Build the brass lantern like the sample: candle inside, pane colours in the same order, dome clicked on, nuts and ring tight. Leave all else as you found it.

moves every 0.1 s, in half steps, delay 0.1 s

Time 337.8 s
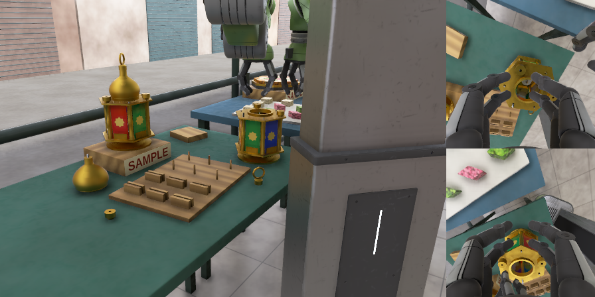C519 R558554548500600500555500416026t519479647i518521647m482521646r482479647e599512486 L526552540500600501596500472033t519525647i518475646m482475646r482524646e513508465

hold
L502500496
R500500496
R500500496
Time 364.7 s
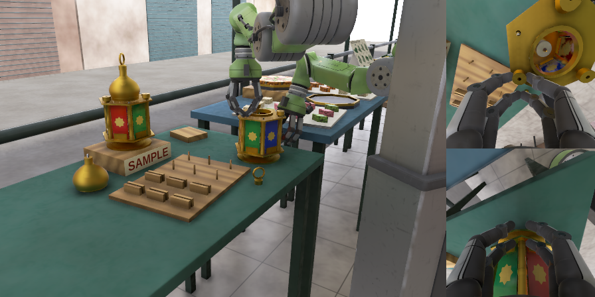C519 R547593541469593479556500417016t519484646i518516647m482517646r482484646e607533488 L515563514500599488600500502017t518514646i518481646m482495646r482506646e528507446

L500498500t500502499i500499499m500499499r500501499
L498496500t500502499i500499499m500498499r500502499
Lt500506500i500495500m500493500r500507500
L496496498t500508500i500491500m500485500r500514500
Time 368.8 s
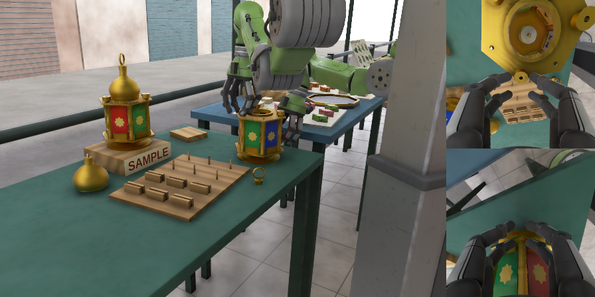C519 R547593541469593479556500417016t519484646i518516647m482517647r482484646e607534488 L512562515491599491573500431027t518521646i518478646m482479646r482521646e528523448

Re502504498 L496502500500526500500t500496500i500504500m500504500r500496500e500488494
L494502504500554500500t500496500
L494500508500582500500t500501500i500501500m500501500r500499500
L494500512500600500500t500488495i500517493m500517493r500483493
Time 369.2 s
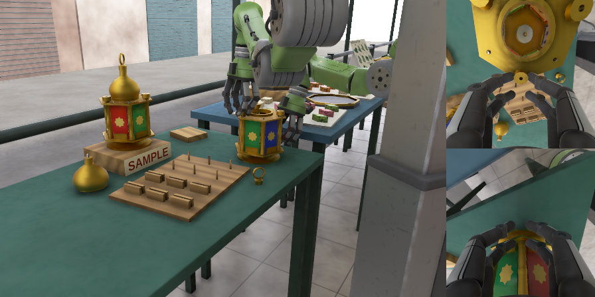C519 R547593541469593479556500417016t519484646i518516647m482517647r482484646e607534488 L511562516490599493558500418020t518518647i518482646m482484646r482516646e529520447

L496500514502608500500t500477488i500532483m500532482r500468482
L498500514502610498500t500471484i500539476m500537476r500463476
Re502504496 L502500512500610500500t500474486i500535479m500526483r500474483e500490486
L504498512500610500500t500474487i500534481m500524485r500476485
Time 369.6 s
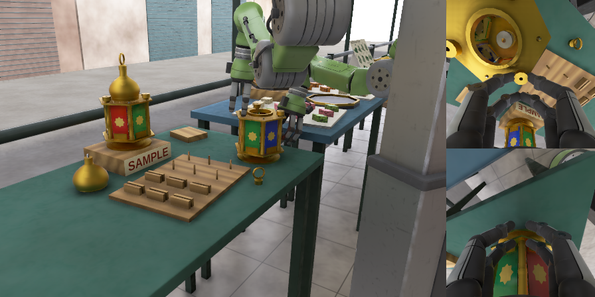C519 R547593541469593479556500417016t519484646i518516647m482517647r482484646e607534488 L510562519488599502485500401016t518516645i518484645m482495642r482505642e529521444

Rm500503502 L508498512502610500500t500476488i500534482m500523486r500477486
L510498510502610498500i500533482
L512498506500612500500t500476489i500533483m500522487r500478487
L514498504500612500500
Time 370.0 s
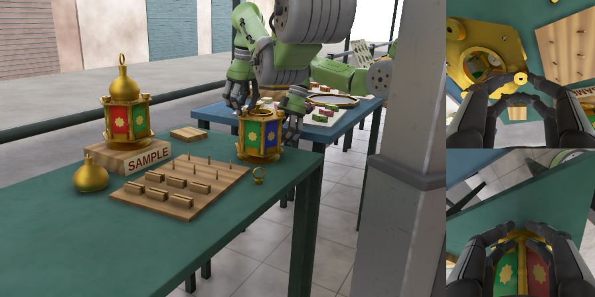C519 R547593541469593479556500417016t519484646i518516647m482517647r482484646e607534488 L512562522493599510418500443016t519516645i518484645m482495642r482505642e529519442

Rm500503502 L514498502502610500500t500477489i500532483
L514500498502610498500t500478490i500531484m500520489r500480489
L514500496500610498500t500480491i500529486m500518490r500482490
L514500494500610500500t500481492i500527487m500517491r500483491
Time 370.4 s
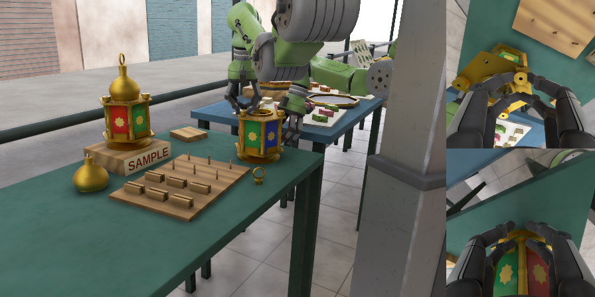C519 R547593541469593479556500417016t519484646i518516647m482517647r482484646e607534488 L515562522503599512402500521016t519516646i518484646m482495642r482505642e529516441

L512500490500610500500t500482492i500526488m500516492r500484492
L510500488500612500500t499483493i500525489m500515493r500485493
L506500486502612500500i500524489m500514493r500486493
L504498484502610498500t500484493i500523489m500513493r500487493
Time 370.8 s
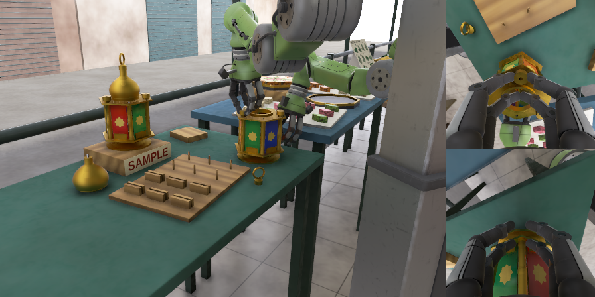C519 R547593541469593479556500417016t519484646i518516647m482517646r482484646e607534488 L518562521510599505448501585016t519516646i518484646m482495642r482505643e528512443

L502500484500610498500t500485494i500522491m500512494r500488494
L498500484500612500500t500486494i500520491m500511495r500490495e498486512
L496500486502610500500i500519492m500510495e500496510
L494500486502610500500t500487495m500509496r500491496e500498510
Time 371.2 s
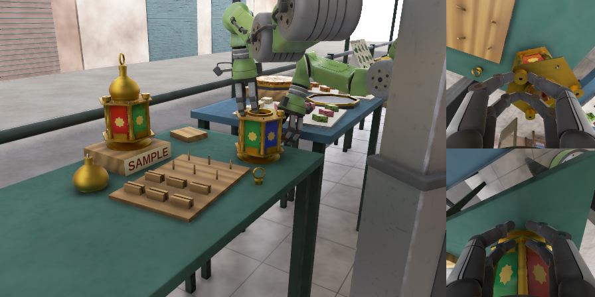C519 R547593541469593479556500417016t519484646i518516647m482517646r482484646e607534488 L518562517512599496526501597016t518516646i518484646m482494643r482505643e528508445

L490500488500612500500i500518493e500494508
L488500490500608500500m500508496r500492496e502496508
L490500494500592500500t500488495i500517493e502496504
L490500496500572500500i500516494m500507497r500493497e502500502
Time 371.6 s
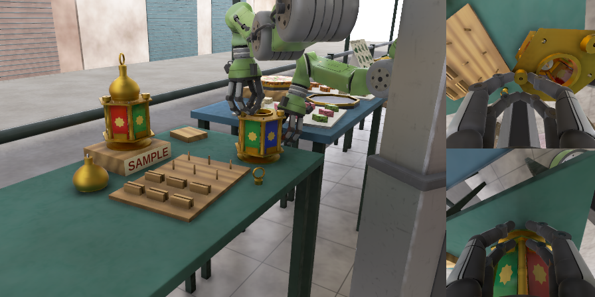C519 R547593541469593479556500417016t519484646i518516647m482517646r482484646e607534488 L516562515506599489587500549017t518516646i518484646m482494643r482506643e528507446

L494500496500542500500t500489496
L498500498
L500500498500502500500m500506497r500494497
Li500515494
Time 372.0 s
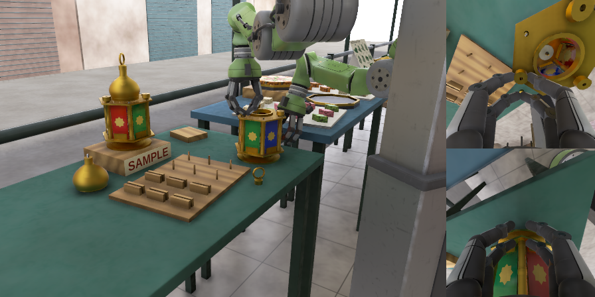C519 R547593541469593479556500417016t519484646i518516647m482517646r482484646e607534488 L515562514502599488599500516017t519516646i518483646m482494643r482506643e528507446

Lt500492497i500511496m500504498r500496498
Lt500497499i500504499m500502499r500498499
L500498500t500501500i500499500m500499500r500501500
L500494498t500501500i500499500m500499500r500501500
L500494498500496500500t500502500i500499500m500498500r500502500
L502496498500472500500t500502500i500498500m500498500r500502500
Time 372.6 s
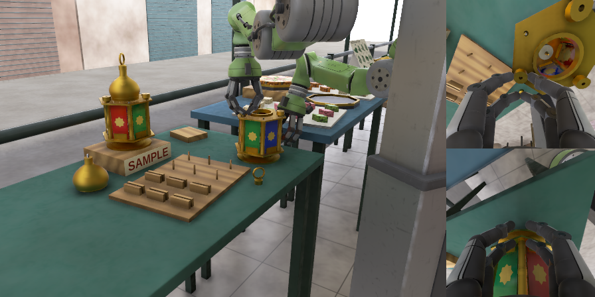C519 R547593541469593479556500417016t519484646i518516647m482517646r482484646e607534488 L515562514502599488599500516021t519518647i518481646m482492643r482507643e528506446

L506498502500442500500t500505500i500495500m500492501r500508501
L510498506500412500500m500489502r500512502
L512500508500392500500i500498500m500489502r500512502
L510500510500384500500m500492502r500508502
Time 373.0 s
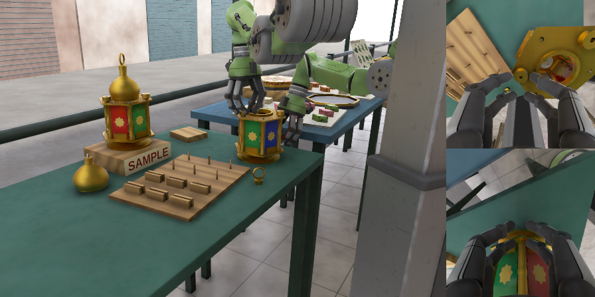C519 R547593541469593479556500417016t519484646i518516647m482517646r482484646e607534488 L517561515507599490579500561030t519523647i518477646m482484645r482516645e528509446

L508500512500382500500m500495501r500505501
L504500512498382500500m500497501r500503501
L500500514498382500500
L498500514500382500500
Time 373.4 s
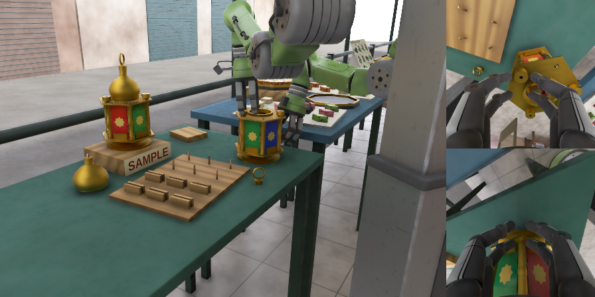C519 R547593541469593479556500417016t519484646i518516647m482517646r482484646e607534488 L519561518512599499505501600030t519523647i518477646m482478646r482522646e527516446

Rm500503503 L496500514500382500500
L492500512500382500500
L488500512500382500500
L486500508498382500500
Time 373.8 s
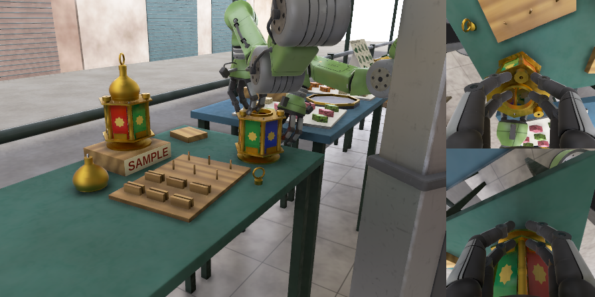C519 R547593541469593479556500417016t519484646i518516647m482516647r482484646e607534488 L517561521508599509427500569030t519523647i518477646m482478646r482523646e528523445

L486500506498382500500
L484500502500382500500
Rm500504502 L484500498500382500500
L484500494500382500500
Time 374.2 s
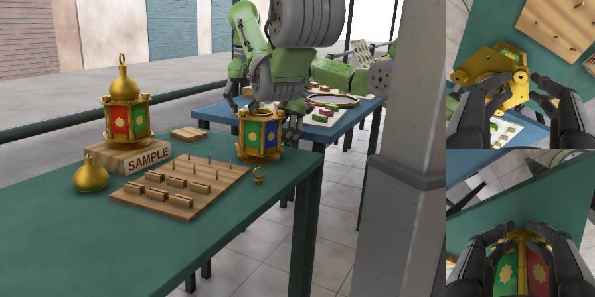C519 R547593541469593479556500417016t519484646i518516647m482516647r482484646e607534488 L514561522499599512401500489030t519523647i518477646m482478646r482523646e528528445

L486500494500382500500
L488500490498382500500
Re500504496 L490500488498382500500e502488508
Re500506496 L494502484500382500500e502474500
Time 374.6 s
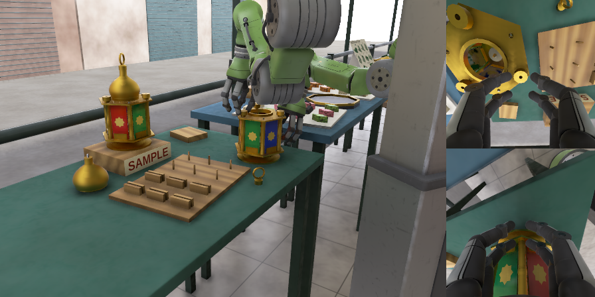C519 R547593541469593479556500417016t519484646i518516647m482517647r482484646e607534488 L511561521490599507445500417030t519523647i518477646m482478646r482523646e528530446

Re500506496 L496502482500382500500e502466498
R502512494e500506496 L500500482500382500500e500464500
Re502506496 L502500484500384500500e500464502
L504500488500402500500e498474504
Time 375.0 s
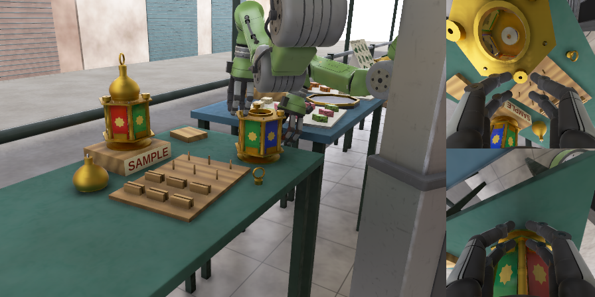C519 R547593541469593479556500417016t519484646i518516647m482517646r482484646e607535488 L510562517488599497527500404030t519523647i518477646m482478646r482523646e529523446

L504502490500424500500e498490508
L504500494500456500500e498500506
L502500498500484500500
hold
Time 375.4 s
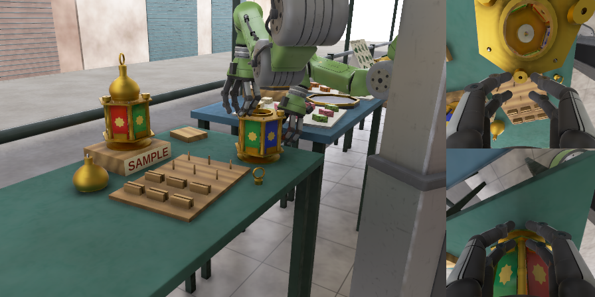C519 R547593541469593479556500417016t519484646i518516647m482516646r482484646e607535488 L511562515491599492568500427030t519523647i518477646m482478646r482523646e529520447

hold
Lt500497500i500502500m500502500r500498500
L498502498t500495500i500504500m500504500r500495500
L498504498i500504500m500505500
L500504500500504500500t500495500i500504500m500504500r500495500
L498502502500528500500t500496500i500504500m500504500r500496500
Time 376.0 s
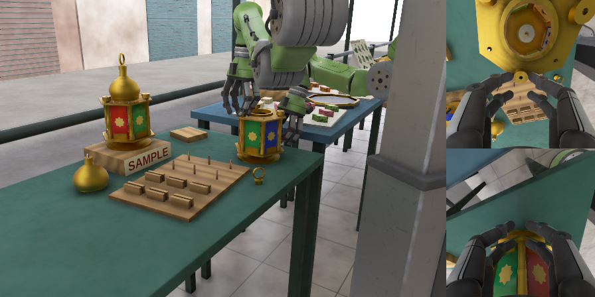C519 R547593541469593479556500417016t519484646i518516647m482516646r482484646e607535488 L511562515491599492568500426023t519519647i518480646m482481646r482519646e529521447

L496500506500556500500t500487495i500518493m500517493r500483493
Rm500505503 L494500510500582500500t500475487i500535481m500533481r500467481
L496500512500602500500t500470483i500542473m500537475r500463475
L498500514502610500500t500474486i500537478m500524485r500476485
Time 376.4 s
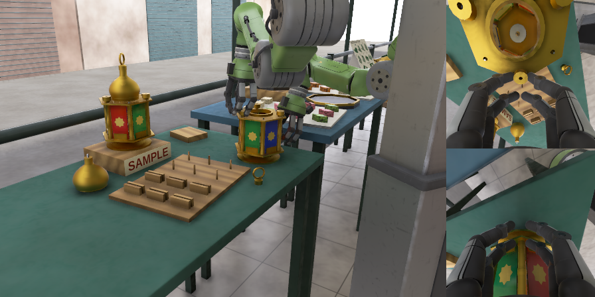C519 R547593541469593479556500417016t519484646i518516647m482516646r482484646e607535488 L510563517489599495537500407017t519516646i518483646m482494642r482506642e529521446

L502498514502612498500t500475487i500537480m500523487r500477487
L504498512500612498500t500475488i500535481m500522488r500478488
Re500502498 L506498512500606500500t500476488m500521488e500488488
L508498508502582500500t500478490i500533483m500520489r500480489
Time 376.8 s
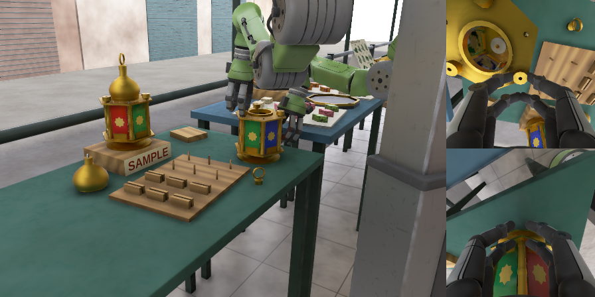C519 R547593541469593479556500417016t519484646i518516647m482516646r482484646e607535488 L510563520490599505457500410016t519515646i518483646m482495641r482505642e529520443

L506498504502554500500t500479490i500531484m500518490r500482490
L504498502500540500500t500480491i500529486m500516491r500484491
L504498502500536500500t500482492i500528487m500515492r500485492
L504498500500536500500i500526488m500514493r500486493
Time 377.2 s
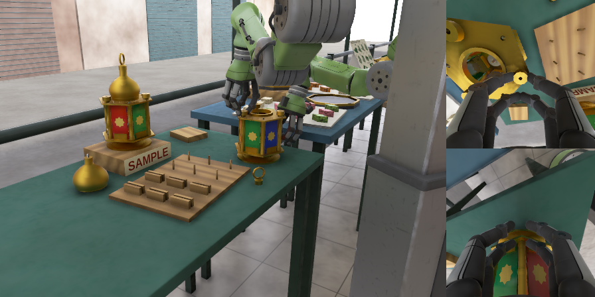C519 R547593541469593479556500417016t519484646i518516647m482517647r482484646e607535488 L512563522493599510420500439016t518516646i518483646m482495642r482505642e529519442

L506498500500542500500t500483493m500513494r500487494
L508500502500566500500i500525489m500512494r500488494
L512500500500594498500t500484493i500524489
L514498498500608498500t500485494i500523490m500511495r500489495
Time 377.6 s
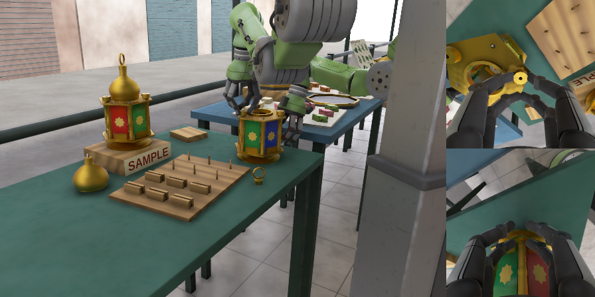C519 R547593541469593479556500417016t519484646i518516647m482517647r482484646e607535488 L513563522496599511404500471017t518516646i518483646m482494642r482505642e529518441

L514498496502612500500i500522491m500510496r500490496
Re500502498 L514498492502612500500t500486494i500521491m500509496r500491496e498476500
L512500490500612500500i500521492
L510500488500612500500t500487495i500519492m500507496r500493496
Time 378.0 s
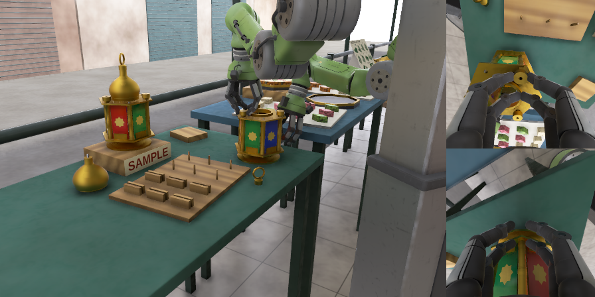C519 R547593541469593479556500417016t519484646i518516647m482517647r482484646e607535488 L516563522506599511413500549017t518516646i518483646m482494643r482506643e528515441

L508498486500612500500i500518493m500507497r500493497
L504500484500612500500t500488495m500506497r500494497
L502500484500612500500i500517493
L498500482502612500500t501488496m500505498r500495498e498488512
